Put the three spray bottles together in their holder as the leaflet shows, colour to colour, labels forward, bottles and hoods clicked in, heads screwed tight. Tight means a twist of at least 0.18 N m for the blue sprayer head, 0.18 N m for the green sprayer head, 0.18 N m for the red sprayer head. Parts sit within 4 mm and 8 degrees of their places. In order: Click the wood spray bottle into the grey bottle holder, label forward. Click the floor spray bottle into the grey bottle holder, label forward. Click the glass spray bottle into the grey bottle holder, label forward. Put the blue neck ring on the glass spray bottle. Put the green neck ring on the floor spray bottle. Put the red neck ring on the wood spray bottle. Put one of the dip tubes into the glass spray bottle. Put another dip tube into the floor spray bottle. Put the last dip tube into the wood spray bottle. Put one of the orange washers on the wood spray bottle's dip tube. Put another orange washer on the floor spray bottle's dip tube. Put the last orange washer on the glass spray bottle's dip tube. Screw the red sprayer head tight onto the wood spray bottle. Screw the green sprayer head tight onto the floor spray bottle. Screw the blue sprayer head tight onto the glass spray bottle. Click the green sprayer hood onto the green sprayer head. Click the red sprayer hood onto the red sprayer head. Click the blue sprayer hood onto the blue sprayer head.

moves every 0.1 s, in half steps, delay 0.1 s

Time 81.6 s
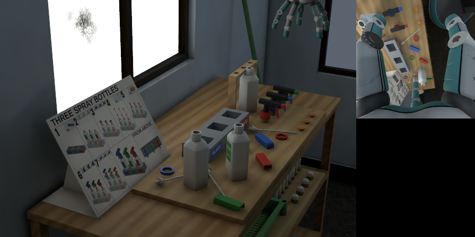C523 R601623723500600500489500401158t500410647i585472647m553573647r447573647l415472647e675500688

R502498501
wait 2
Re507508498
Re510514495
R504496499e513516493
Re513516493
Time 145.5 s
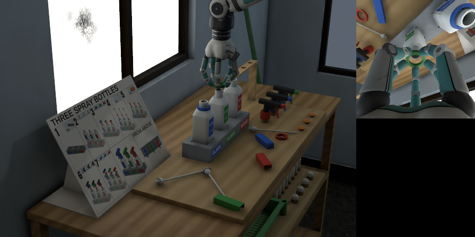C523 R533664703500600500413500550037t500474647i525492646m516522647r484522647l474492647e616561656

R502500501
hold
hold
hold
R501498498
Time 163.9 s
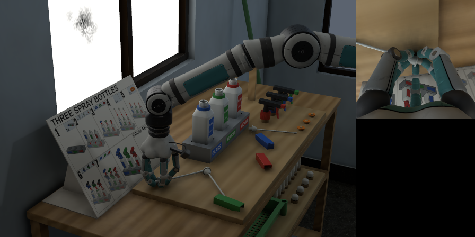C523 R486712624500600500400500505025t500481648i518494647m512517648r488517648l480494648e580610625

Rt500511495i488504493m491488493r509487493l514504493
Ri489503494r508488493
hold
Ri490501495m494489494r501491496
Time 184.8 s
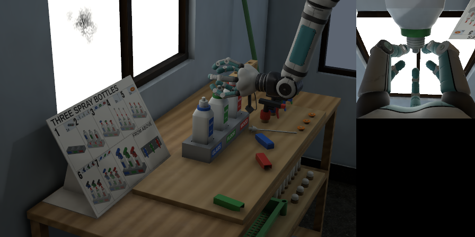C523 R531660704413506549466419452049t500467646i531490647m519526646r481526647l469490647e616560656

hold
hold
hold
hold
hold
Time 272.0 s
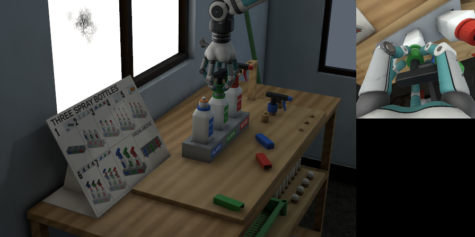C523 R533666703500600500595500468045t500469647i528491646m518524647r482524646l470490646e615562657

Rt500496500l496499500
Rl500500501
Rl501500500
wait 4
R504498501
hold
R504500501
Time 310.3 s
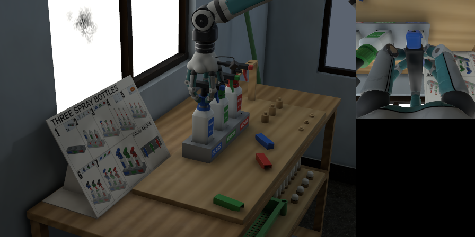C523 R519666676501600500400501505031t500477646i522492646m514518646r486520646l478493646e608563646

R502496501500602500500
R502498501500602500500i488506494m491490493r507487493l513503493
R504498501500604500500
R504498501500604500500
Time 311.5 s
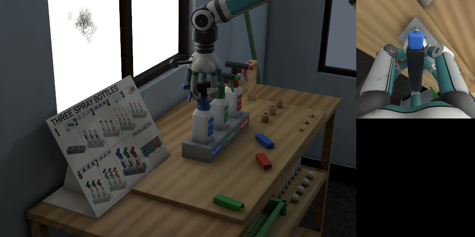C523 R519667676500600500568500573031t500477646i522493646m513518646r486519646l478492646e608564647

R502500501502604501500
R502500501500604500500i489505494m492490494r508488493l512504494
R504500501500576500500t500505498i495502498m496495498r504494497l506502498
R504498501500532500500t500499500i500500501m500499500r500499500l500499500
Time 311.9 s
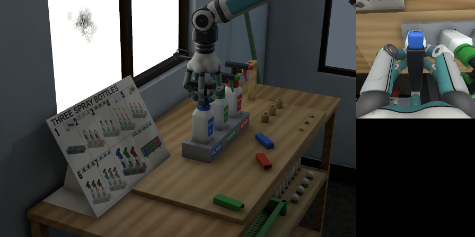C523 R519667676500600500600500502031t500477646i522493646m513518646r486519646l478492646e608564647

Ri501500500m500501500r499500500
R502500501500500500500t500499500l500500499
Ri501500499m500501499r500501499l499500499
Rt500499500i502500500m501501500r499501500
Rt500494500i506499500m503505500r497504500l495498500
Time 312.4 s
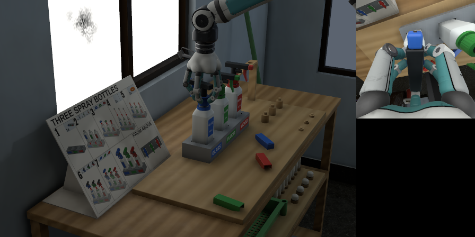C523 R519667676500600500599500487035t500475647i524492646m514520646r484521646l476492646e608564646

Rt500489499i509497500m507509500r494508500l491497500
Rt500489500i510497500m507509500r494508500l490497501
hold
hold
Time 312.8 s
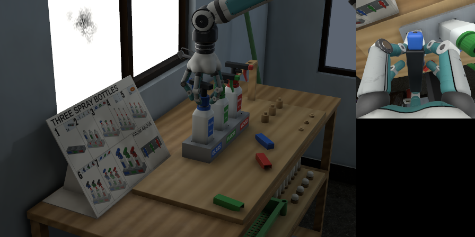C523 R519667676500600500599500488055t500464646i533490646m520528646r479528646l468489646e608564647

Rr500501500
Rl499500500
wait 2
R504490499
R507482498
R508466496
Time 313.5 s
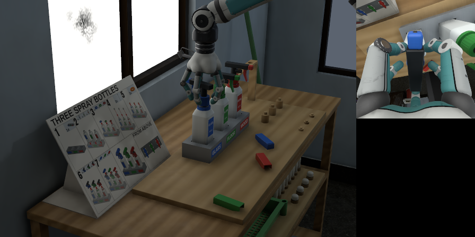C523 R519666676500600500599500488059t500463647i535489646m522530646r478530646l465489647e609563646

R508452496
R507440498500496500500
R504436499500484500500
R502452501500450500500
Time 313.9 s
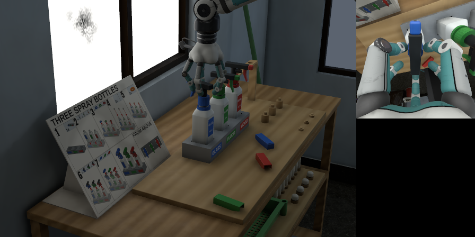C523 R520657675500600500599500489059t500463647i535489646m522530646r478530646l465489647e612560645

R502472501500416500500
R504486501500402500500
R504494501500400500500
R504498501500398500500
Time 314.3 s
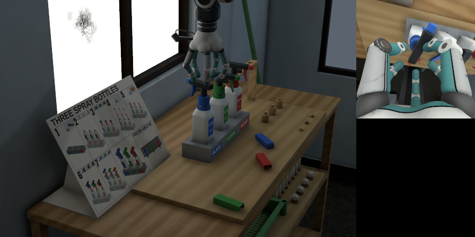C523 R520650675500600500591500542059t500463647i535489646m522530646r478530646l465489647e614558644

R502498501500398500500
R502498501500400500500
R504498501500400500500
R504498501500400500500
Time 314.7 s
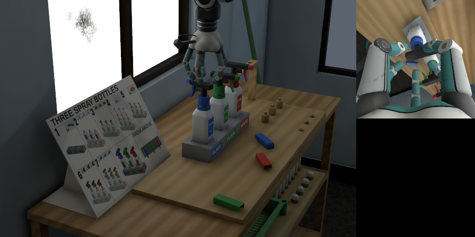C523 R520649675500600500535500594059t500463647i535489646m522530646r478530646l465489647e614558644

R504498501500400500500
R502498501500398500500
R502498501500398500500
R504498501501400498500
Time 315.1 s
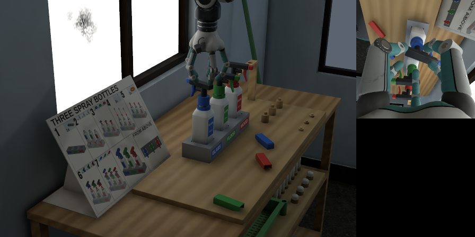C523 R520649675500600500459500591059t500463647i535489646m522530646r478530647l465489647e614558644

R504498501501400498500
R502498501500400500500
R502498501500400500500
R504498501500398500500
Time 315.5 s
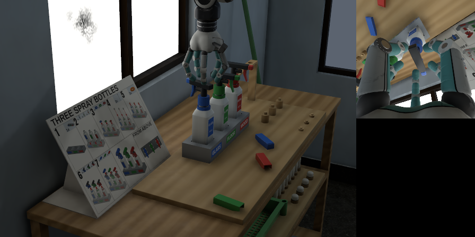C523 R520650675500600500407500537059t500463647i535489646m522530646r478530646l465489647e614558644

R504498501498398499500
R504500501498408499500
R502506501500440500500
R502518501500474500500
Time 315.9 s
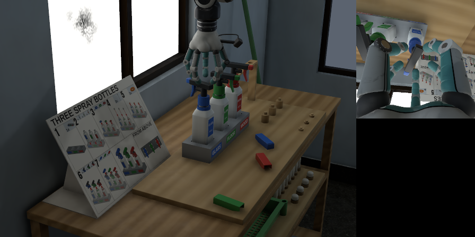C523 R520650675500600500407500463059t500463647i535489646m522530646r478530647l465489647e614558645

R504540501500492500500
R504556501
R499556504
R498546506t500502500i499500500m499499500r501498500l502501500
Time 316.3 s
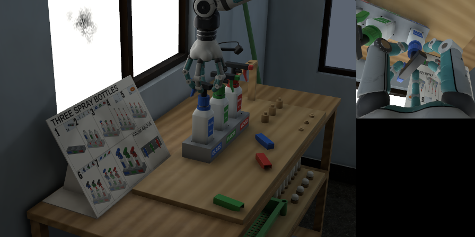C523 R520660675501600500412501452059t500463647i535489646m522530646r478530646l465489647e610562646

R498528506t500506500i496501500m497496500r503496500l505502500
R499516504t500509500i492502500m495493500r505493500l509503500
R501506503t500510500i490503500m494492500r506491500l510503500
R502502501t500511500i489503500m494491500r507490500l511503500
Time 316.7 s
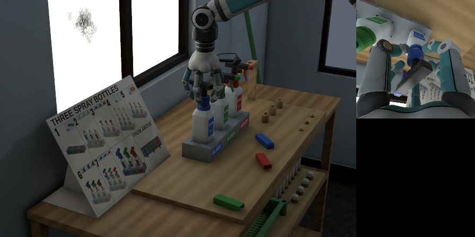C523 R519666676501600500412501453046t500470647i530490646m518526646r482525647l471491647e608563646

Rt500511500i489503500m493491500r507490500l511504500
Ri489504500m493491500r506491500l506502500
Rt500505497i492503496m496494496r505493495l509503495
R504502501t500515490i479507486m488483487r514481485l523507485
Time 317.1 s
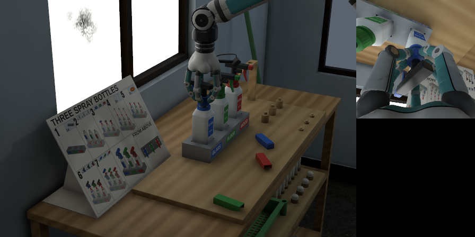C523 R519666676500600500412500453031t500477648i523492648m514520648r486519649l477493649e608563646

R504502501500510500500t500524483i468511475m481474476r521472474l534511474
R504498501500546500500t500525483i466511474m480473476r521471474l534511474
R504498501500582500500t500524484i467511475r520472475l533510475
R502498501500598500500t500524485i468512476
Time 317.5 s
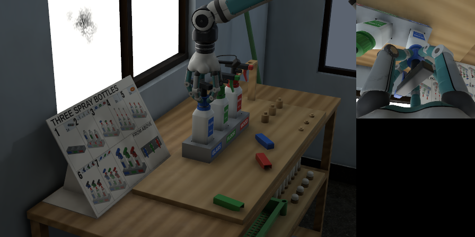C523 R519667676500600500406500467028t500479646i522492646m514518646r487518646l479494646e608563646

R502498501500600500500r520472476l533509476
R502498501500600500500t500523485
R504498501500600500500
R504498501500600500500
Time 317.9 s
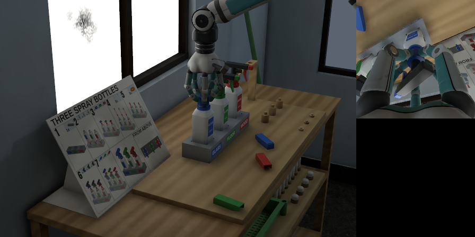C523 R519667676500600500409500541028t500479646i522492646m513518646r487518646l479494646e608564646

R502498501500600500500
R502498501500600500500
R502498501499600502500
R504498501499600502500i468513476l534508476
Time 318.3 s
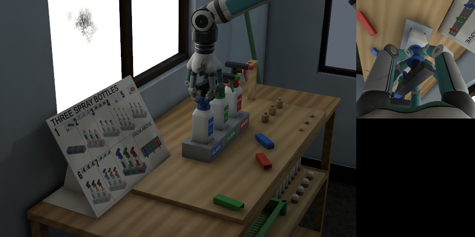C523 R519667676501600500462500593028t500479645i522492646m513518646r487518646l479494646e608564646

R504498501500600500500
R502498501500600500500
R502498501499596502500
R504496501499576502500
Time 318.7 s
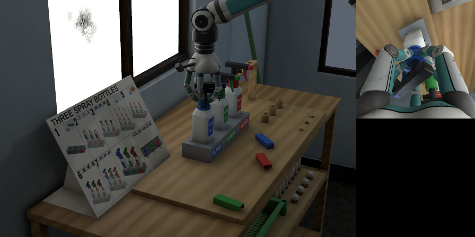C523 R519667676501600500537500593028t500479645i522492646m513518646r487518646l479493646e608564647

R504496501500558500500
R502496501500552500500
R502496501501546503500t500523486m478475477l534506476
R504496501501528503500
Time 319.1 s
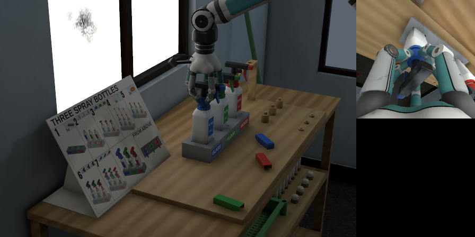C523 R519667676501600500577500564028t500479645i522491646m516517646r489519646l479496646e608564647

Ri467515475m475477477r515470477l534502476
Rm473478477r514470478l534500477
hold
hold
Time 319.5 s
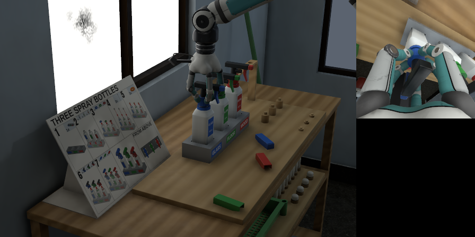C523 R519667676500600500584500554028t500479646i522491646m517516646r491519645l479496646e609563646

R501496503500506500500i467517475m472479477r513470478l534499477
R501496503500510500500
Ri468517474m472479476l535498476
hold
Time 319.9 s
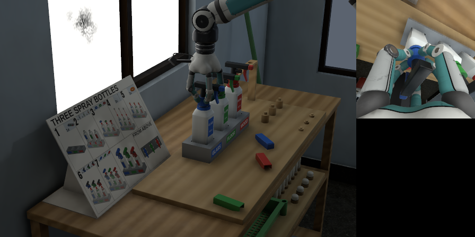C523 R519667676500600500585500552028t500479646i522491646m517516646r490519645l479496646e608563646

Rm472479476r513470478l535497476
hold
R501498503t501523486i468518474m471480476l535496476
R501506503
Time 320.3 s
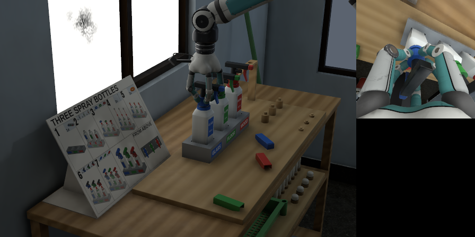C523 R519667676500600500585500552028t500478646i522491646m516516646r490518645l479495646e608563646

R504516501
R504524501t501523486m471480476r513470478l536496475
R501530503
R501530503t500524485i467511477m478475477r518472477l533509476
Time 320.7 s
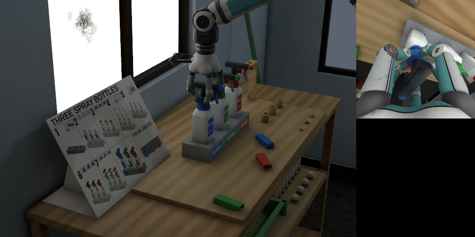C523 R519667676499600500585500552028t500478646i522492646m516517645r489518645l479495646e608564647

hold
R504522501
R503512503
R503506503
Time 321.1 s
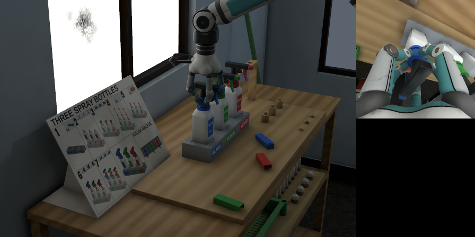C523 R519668676500600500586500552028t500479645i522491646m517516645r490519645l479496645e608564647

R503500503
Rr515473479l533507476
hold
R503500503
hold
R504498501500500500500
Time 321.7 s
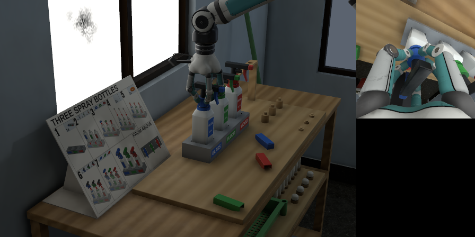C523 R519667676501600500586499551027t500478645i522491646m517516645r491518644l479497646e608564646

hold
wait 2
R504498501500500500500
hold
hold
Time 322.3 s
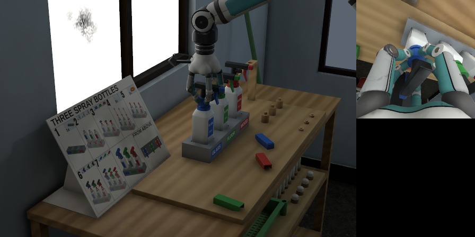C523 R519667676501600500586499552027t500479645i522491646m517516645r491518644l479496646e608564646

hold
Rt500522487i470512479m479477480r514476482l531506479
Rt500510495i485506492m490489492r507488493l515503492
Rt500499500i499500500m500499500r500500501l500500501
R504498501i500499500m500500499r499500500l499500500
Rm500500499r499501500
Rt500500499i500501500r499502500l500500499
Rt500499499i501501499m500501500r499501499l499500499
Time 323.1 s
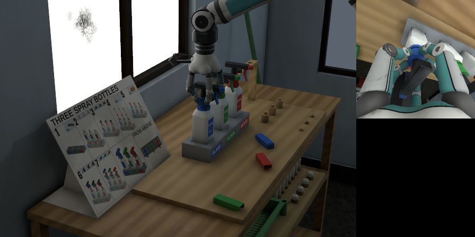C523 R520667676501600500586499552032t500476646i525489647m519517646r489520645l477496646e608564646

Rt500495500i505500499m502505500r496504500l494497499
Rt500489501i509499499m503511501r491509501l489494500
Rt500488501i510499500m503511501r490510502l489494501
Rt500493501i506499501r493506502
hold
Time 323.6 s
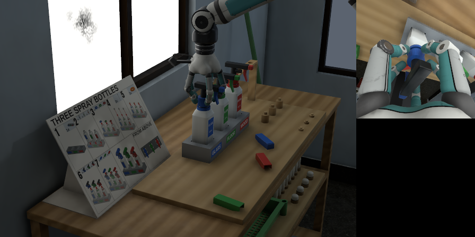C523 R520667676501600500586499552051t500466646i532489646m521526646r482527646l468491646e608564646

R502496501l499499500
R499480504499502502500
R493456508
R495434509
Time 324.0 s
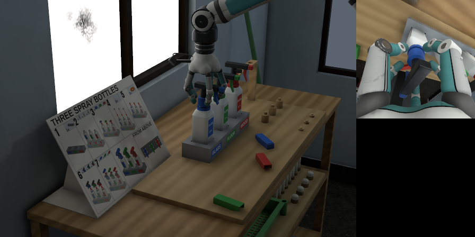C523 R519665676500600500586500551057t500463647i535488647m522529647r479530647l465489646e609563646

R499424504
R503430490t500496500i503499500m502503500r498503500l496498500
R504446472500496500500t500493500i507498500m504506500r495506500l493497500
R504464440503490499500t500492500i508498500m505507500r494507500l492497500
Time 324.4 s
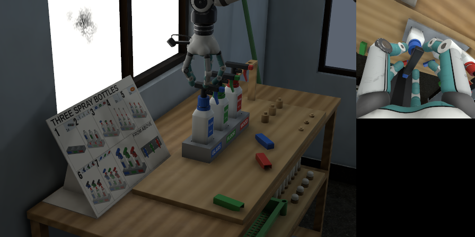C523 R518651676500600500586500551059t500463647i535488647m522530647r478530647l465489646e611560645

R506482406503484499500t500494500m503505500r496505500
R512510388502482501500
R518540388500484500500
R522564394498486499500
